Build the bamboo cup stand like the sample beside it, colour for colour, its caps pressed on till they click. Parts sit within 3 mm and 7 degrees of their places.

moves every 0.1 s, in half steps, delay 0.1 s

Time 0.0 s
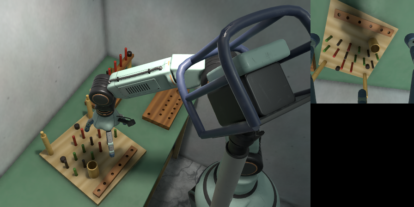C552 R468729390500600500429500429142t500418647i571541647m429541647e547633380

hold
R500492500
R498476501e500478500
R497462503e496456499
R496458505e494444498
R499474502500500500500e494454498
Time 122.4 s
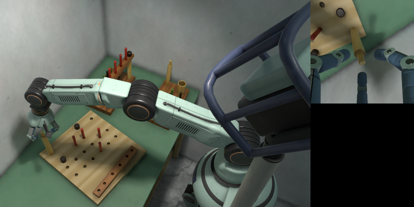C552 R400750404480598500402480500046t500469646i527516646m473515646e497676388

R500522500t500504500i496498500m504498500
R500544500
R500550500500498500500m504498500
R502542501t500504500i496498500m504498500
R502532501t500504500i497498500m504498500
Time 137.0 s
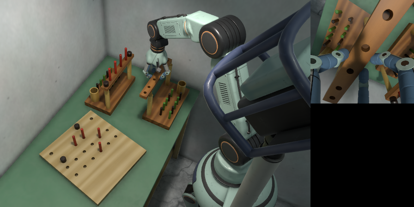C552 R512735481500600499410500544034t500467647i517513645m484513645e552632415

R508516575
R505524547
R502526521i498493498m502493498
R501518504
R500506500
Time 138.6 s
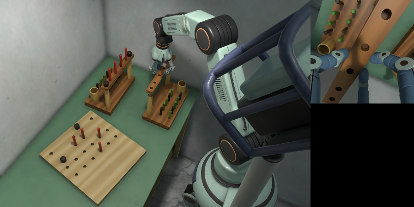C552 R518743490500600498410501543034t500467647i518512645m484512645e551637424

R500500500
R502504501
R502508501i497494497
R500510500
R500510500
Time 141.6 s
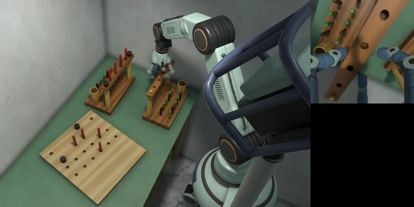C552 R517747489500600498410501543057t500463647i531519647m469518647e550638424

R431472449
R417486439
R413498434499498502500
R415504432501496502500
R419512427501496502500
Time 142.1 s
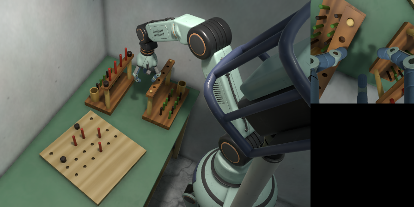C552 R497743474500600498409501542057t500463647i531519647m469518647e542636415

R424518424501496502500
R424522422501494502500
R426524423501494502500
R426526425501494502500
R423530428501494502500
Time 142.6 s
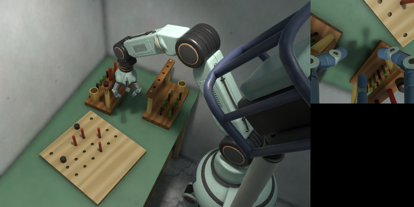C552 R478747456499600500408499538057t500463647i531519647m469518647e535637409

R417534439503494503500
R414540451503494503500
R409546468
R405552482501496502500
R405556492501496502500
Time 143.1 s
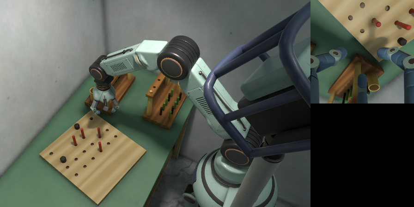C552 R453759440498600502406497533057t500463647i531519647m469518647e517651405

R407558497501496502500
R411562500
R416564501501498502500
R427568502
R443564503
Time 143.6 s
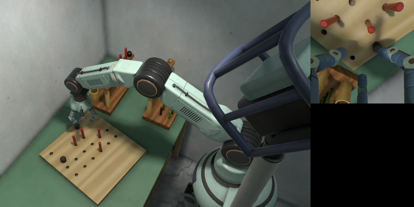C552 R431773439497600503405496531057t500463647i531519647m469518647e504672406

R468552501
R487536501
R496516501
hold
hold
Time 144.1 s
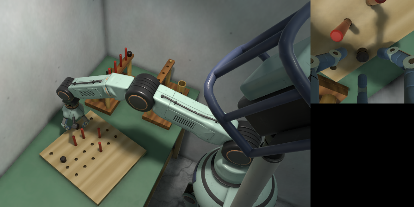C552 R423785439496600503405496531057t500463647i531519647m469518647e499688407

hold
R499514504t500506500i495497500m504497500
R498528506
R499530504t500506500
R499522502t500506500i495497500m504498500
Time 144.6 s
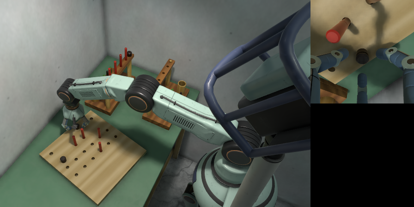C552 R422788440496600503405495530050t500467647i528517647m471517647e498691407

R500512500t500506500i495497500m504498500
Rt500506500i495497500m504498500
Rt500506500i495497500m504498500
Rt500506500i495497500m504498500
Rt500506500i495497500m504498500
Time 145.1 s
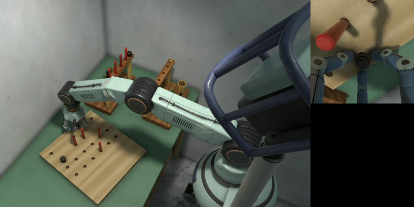C552 R422791440496600503405495530033t500477647i521513647m477513646e498693407

Rt500506500i495497500m504498500
Rt500506500i495497500m504498500
Rt500506500i495497500m504497500
Rt500501500i499499500m504497500
Rt500503498i495497497m504498498
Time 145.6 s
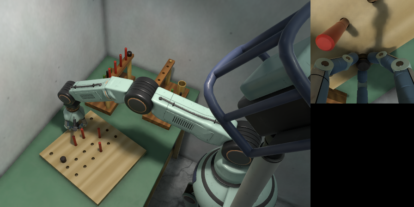C552 R422791440496600503405495530021t500484648i516510648m481511647e498693407

Rt500504497i495496496m504498497
Ri495497497
Rm504498498
Rt500503499
hold
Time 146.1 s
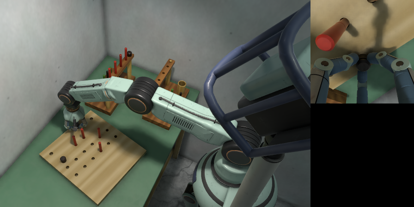C552 R422791440496600503405495530021t500484646i515509646m481511646e498693407

R500498500
R502484501
R508468500
R529450502
R549436503
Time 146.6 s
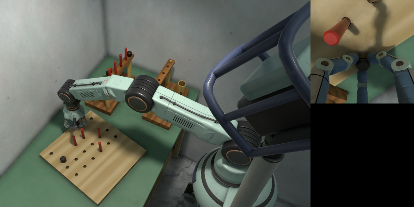C552 R424786440496600504405495530021t500484647i515509646m481511646e500685407

R572430504501500498500
R586434504
R593438503
R596442504
R598446507
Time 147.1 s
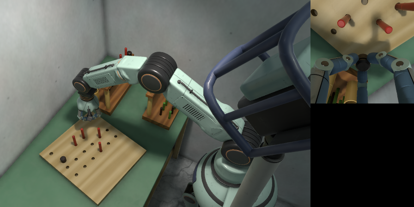C552 R445769441496600504405495530021t500484647i515509646m481511646e514656406

R598446513501502498500
R596448527
R591452545499502498500
R583456559
R578460570499502498500
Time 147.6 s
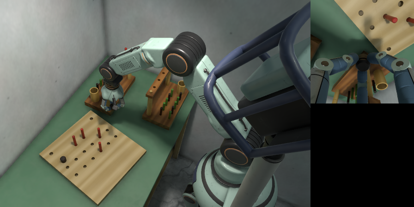C552 R471755448496600504405495532021t500484647i515509646m481511646e531639407

R572464575
R571464578500502500500
R571466578
R573468581501502498500
R573472581501502498500
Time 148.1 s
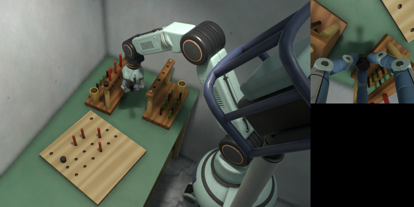C552 R491745469496600504406495533021t500484647i515509646m481511646e542635414

R571474578
R573474579501502498500
R573474579
R575476579502502501500
R575476581502502501500
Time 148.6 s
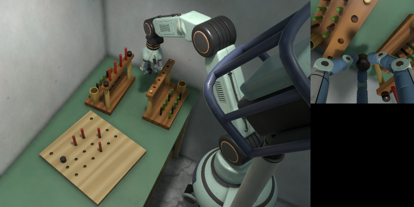C552 R511738490497600503406496534021t500484647i515509646m481511646e551636422

R575480579
R573488579
R567500573
R558512560
R535524537
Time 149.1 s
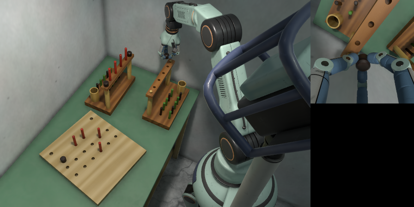C552 R530735511496600504406495535021t500484647i515509646m481511646e558642433

R516528517
R505518505
hold
hold
hold
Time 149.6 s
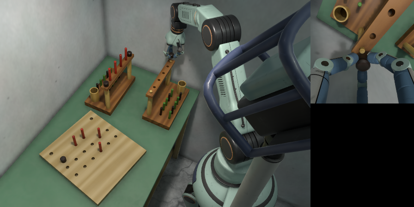C552 R534739515497600504406495535021t500484647i515509646m481511646e558644435

hold
R499504498
R499510498499500498500
R501512498t500504498i496497499m503498499
R501512498499500498500
R501510498499500498500
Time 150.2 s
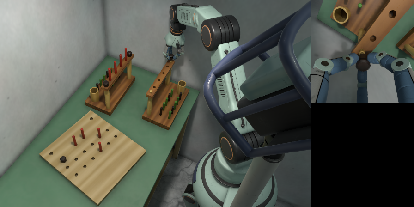C552 R534742514498600503406497535021t500484646i515509647m481511646e558645436

R501510498499500498500
R501510498
R501512498
R501512498
R500512500
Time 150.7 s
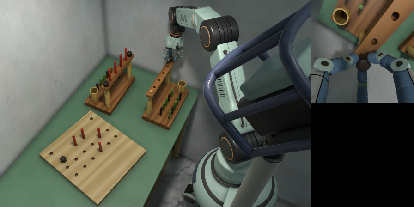C552 R534744514499600503406498535021t500485646i515509647m481511646e557646437

R500512500
R500512500
R500508500
R500504500
hold
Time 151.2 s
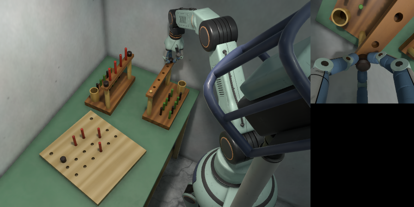C552 R534747514499600503406498535021t500485646i515509647m481511646e557647437

hold
R500500500t500502500i498498499m502499500
Rt500499500i500500501m501500500
Rt500498500i502501500m498501500
R500498500t500496500i504502500m496502500
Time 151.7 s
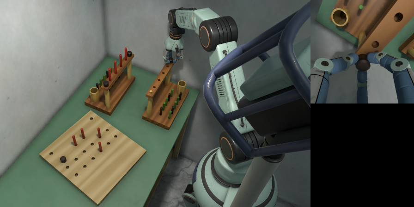C552 R534747514499600503406498535022t500484647i516510648m481511647e557646437

R500488500
R500478500498500499500t500496500i503502500m498501500
R499476504m502499500
R498480506498500499500t500498500i501500499m503498500
R498488506498500499500
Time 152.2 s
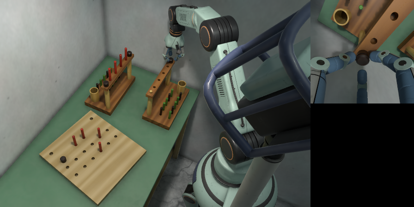C552 R533742514499600502406499535030t500478647i520512647m479512646e557646437

Rt500499500
hold
hold
R498502499498500499500t500505500i496498500m504498500
hold
R500502500t500505500i496498500m504498500
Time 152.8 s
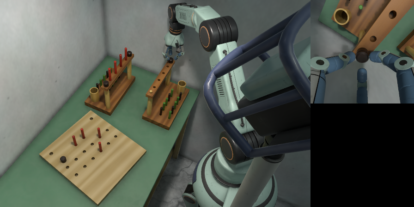C552 R533742514500600500406500535023t500481647i518510647m483510647e557647437

Rt500505500i496498500m504498500
Rt500505500i496498500m504498500
Rt500505500i496497500m504498500
Rt500505500i496497500m504497500
R500502500t500505500i496497500m504497500
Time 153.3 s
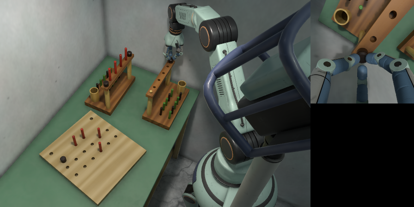C552 R533742514500600500406500535012t500487647i513507647m487507647e557647438

Rt500505500i496498500m505497500
R500502500t500505500i495498500m505498500
R500508500t500505500i495498500m505498500
R500516500i495497500m505497500
R501522498t500503499i498498499m503498499
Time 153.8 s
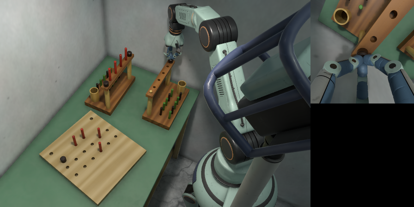C552 R533742514500600501406500535000t500494647i507505647m493505647e557647438

R500528500t500506497i493496496m507495496
R500528500t500510495i489493493m512493493
Rt500511494i487492492m513492492
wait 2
R498510501t500509495i489493493
R496496499t500501498i497497496m504497496
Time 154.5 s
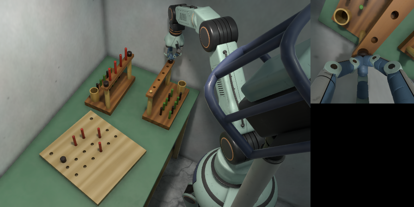C552 R534743514500600501406500535000t500495647i506505646m494505647e557647438

R495482496498500499500t500487500i510505500m490505500
R489472488t500478500i518510500m482510500
R469474468i517510501m482510501
R450482448t500487500
R436492432
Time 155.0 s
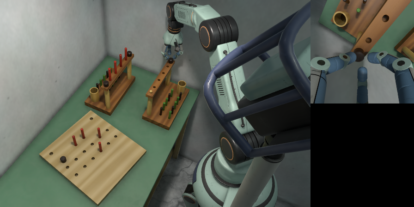C552 R529738509500600500406500535034t500474647i521512646m479513647e555643432

R428504424500498500500t500498500
R425512421500496500500
R425516421500496500500i501500500
R425518421500494500500
R425520421498492501500
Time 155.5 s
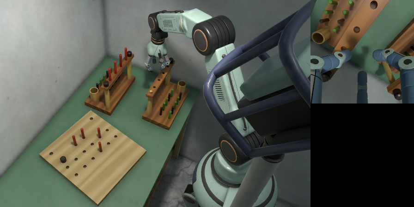C552 R509740489501600501405500533041t500471647i525514647m475515647e547637421

R427520421498492501500
R427522421500492500500
R427522421500490500500
R425522421499490502500
R427522419498488501500
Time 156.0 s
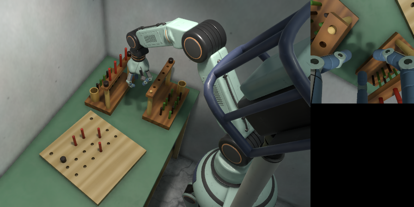C552 R489746467501600501403501525042t500471647i525514647m475515647e538637413

R427522419498488501500
R427522421500488500500
R424522422500488500500
R426524425499488502500
R424526424499490502500
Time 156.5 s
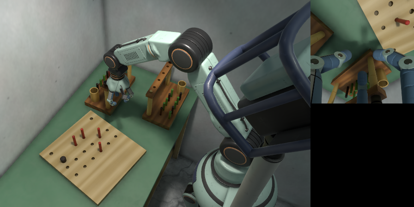C552 R469752446501600500401501514042t500471647i525514647m475515647e527641405

R424526424499490502500
R423526426499488502500
R421528426498488499500
R423528428498490499500
R423530428499492502500
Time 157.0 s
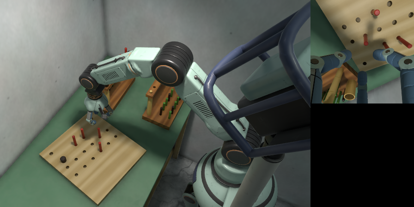C552 R450758427501600500400501504042t500471647i525514647m475515647e517649400

R423530428499494502500
R423534428499494502500
R424538431499494502500
R425548433
R432556439499498502500
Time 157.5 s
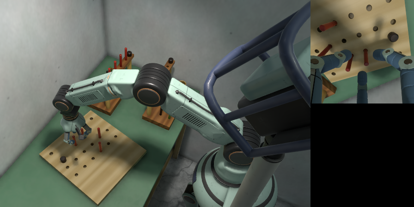C552 R427768406501600500400501498042t500471647i525514647m475515647e500668389

R441564450
R455566462
R473556478
R488540490
R497520497
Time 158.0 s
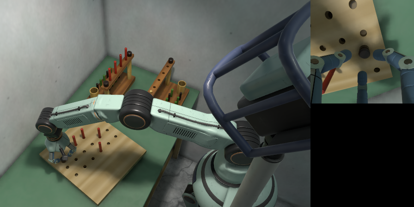C552 R415784396501600500400501497042t500471647i525514647m475515647e493687385

hold
hold
hold
R499514502t500505500i496498500m505497500
R499526504
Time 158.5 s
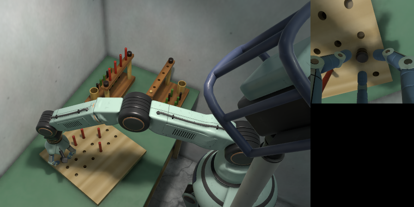C552 R414785395500600500400500497042t500471647i525514647m475515647e493687385

R499528502t500505500i496498500
R500520500t500505500i496498500m505497500
R500510500t500505500i496498500m505497500
Rt500505500i496498500m505497500
Rt500505500i496497500m505497500
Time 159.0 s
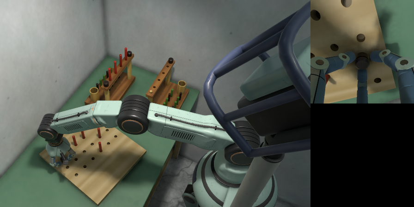C552 R414791396500600500400500497028t500479647i520511647m482511647e492692385

Rt500505500i496497500m505497500
Rt500501499i499499499m502499499
Rt500503498i495498497m505497497
R500502500
hold
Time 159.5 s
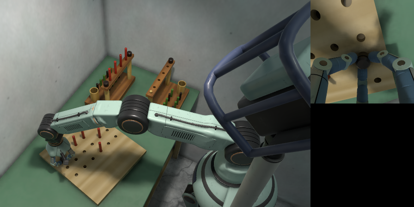C552 R414791396500600500400500497021t500482646i518510646m485509647e492692385

Ri496498499
R500498500
R502486501
R508468502
R522446510
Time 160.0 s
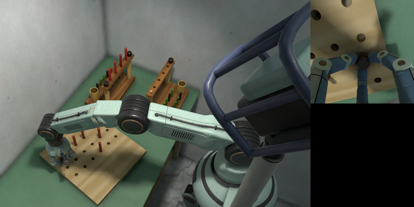C552 R414789396500600500400500497021t500482646i518510647m485509647e493688385

R541432518
R560428530
R575432538501498498500
R581438546
R582446554
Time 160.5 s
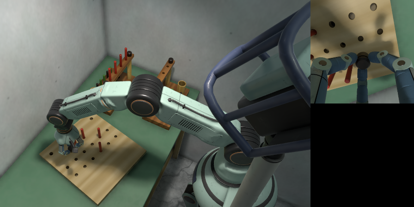C552 R427773402500600500400500496021t500482646i517510647m485509647e501667388

R583452559
R583456561501498498500
R582456563
R582458563501498498500
R582460563
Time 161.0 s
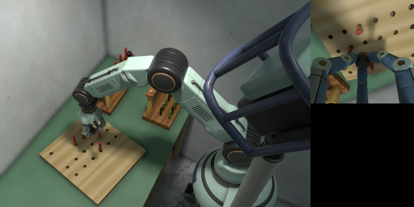C552 R449760418500600500400500495021t500482646i517510647m485509647e516647395

R582458563499498498500
R582458563
R581458565501498498500
R580460564
R580460562501498498500
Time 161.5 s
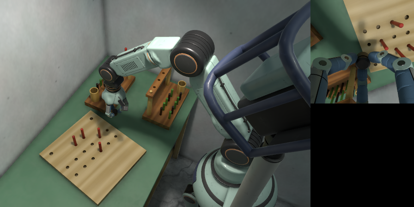C552 R474747437500600500400500493021t500482646i517510647m485509647e535633401

R580460562
R581460565
R581464565
R582470563500498500500
R575484557
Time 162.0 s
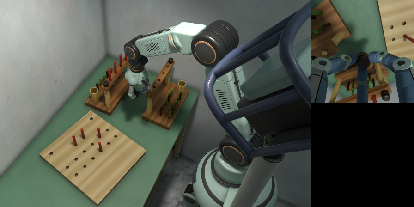C552 R496737454500600500400500492021t500482646i517510647m485509647e549627403

R563498549
R539514532
R518524516
R507518504
hold
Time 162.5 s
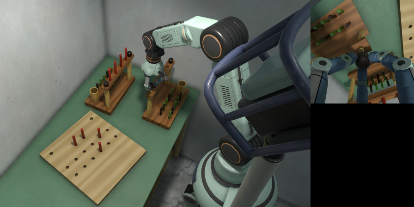C552 R508739463500600500400500492021t500482646i517510647m485509647e551627406

hold
hold
Rm503497498
R498504499501500498500
R500510500
R499512502
